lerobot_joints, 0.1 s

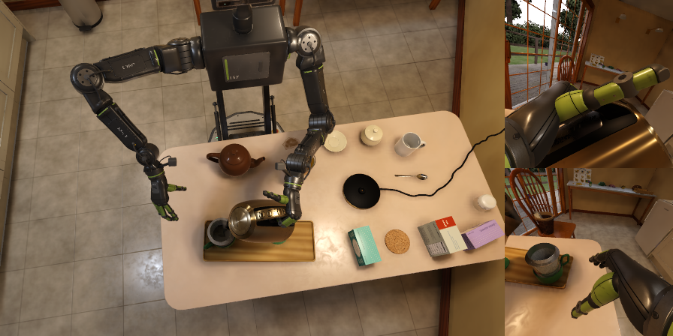R joints -52 114 23 114 30 -22 119, 505 -308 171, 19 45 -87, 94 -33 4, 96, tips 15 -12 123, 21 106 124, 4 106 125, -13 107 122, -28 104 102. L joints 39 13 -32 95 10 -48 78, 650 16 276, 48 -72 -50, -88 -39 -28, 18, tips 123 -5 34, 21 -36 70, 5 -40 66, -10 -37 60, -24 -42 64. Torso joints 420. Base. Camera 836 -70 1335, -35 4 -94, 13 99 -1
{"right_j1.pos": -52.3, "right_j2.pos": 113.6, "right_j3.pos": 23.2, "right_j4.pos": 113.6, "right_j5.pos": 30.3, "right_j6.pos": -21.5, "right_j7.pos": 118.5, "right_grip.pos": 100, "right_thumb_x.pos": 14.9, "right_thumb_y.pos": -12.0, "right_thumb_z.pos": 123.1, "right_index_x.pos": 21.1, "right_index_y.pos": 105.6, "right_index_z.pos": 124.2, "right_middle_x.pos": 4.0, "right_middle_y.pos": 106.3, "right_middle_z.pos": 125.3, "right_ring_x.pos": -12.5, "right_ring_y.pos": 106.7, "right_ring_z.pos": 121.6, "right_little_x.pos": -28.2, "right_little_y.pos": 104.4, "right_little_z.pos": 102.2, "left_j1.pos": 39.4, "left_j2.pos": 12.8, "left_j3.pos": -32.0, "left_j4.pos": 95.3, "left_j5.pos": 9.9, "left_j6.pos": -47.6, "left_j7.pos": 78.4, "left_grip.pos": 19, "left_thumb_x.pos": 122.9, "left_thumb_y.pos": -4.8, "left_thumb_z.pos": 33.7, "left_index_x.pos": 20.5, "left_index_y.pos": -35.9, "left_index_z.pos": 69.6, "left_middle_x.pos": 5.4, "left_middle_y.pos": -40.3, "left_middle_z.pos": 66.4, "left_ring_x.pos": -10.0, "left_ring_y.pos": -37.4, "left_ring_z.pos": 59.8, "left_little_x.pos": -23.5, "left_little_y.pos": -42.1, "left_little_z.pos": 63.5, "t1.pos": 419.9, "forward.pos": 0.0, "left.pos": 0.0, "turn_left.pos": 0.0}

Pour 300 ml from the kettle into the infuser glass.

{"right_j1.pos": -52.2, "right_j2.pos": 113.4, "right_j3.pos": 23.1, "right_j4.pos": 113.7, "right_j5.pos": 30.2, "right_j6.pos": -21.6, "right_j7.pos": 118.5, "right_grip.pos": 100, "right_thumb_x.pos": 14.9, "right_thumb_y.pos": -12.0, "right_thumb_z.pos": 123.1, "right_index_x.pos": 21.1, "right_index_y.pos": 105.6, "right_index_z.pos": 124.3, "right_middle_x.pos": 3.9, "right_middle_y.pos": 106.3, "right_middle_z.pos": 125.3, "right_ring_x.pos": -12.6, "right_ring_y.pos": 106.7, "right_ring_z.pos": 121.6, "right_little_x.pos": -28.2, "right_little_y.pos": 104.3, "right_little_z.pos": 102.2, "left_j1.pos": 39.9, "left_j2.pos": 12.9, "left_j3.pos": -31.8, "left_j4.pos": 96.0, "left_j5.pos": 10.8, "left_j6.pos": -49.4, "left_j7.pos": 78.7, "left_grip.pos": 20, "left_thumb_x.pos": 122.8, "left_thumb_y.pos": -3.8, "left_thumb_z.pos": 33.7, "left_index_x.pos": 21.7, "left_index_y.pos": -38.7, "left_index_z.pos": 62.0, "left_middle_x.pos": 1.9, "left_middle_y.pos": -38.4, "left_middle_z.pos": 58.3, "left_ring_x.pos": -9.3, "left_ring_y.pos": -35.5, "left_ring_z.pos": 55.5, "left_little_x.pos": -23.3, "left_little_y.pos": -42.1, "left_little_z.pos": 62.8, "t1.pos": 420.1, "forward.pos": 0.0, "left.pos": 0.0, "turn_left.pos": 0.0}
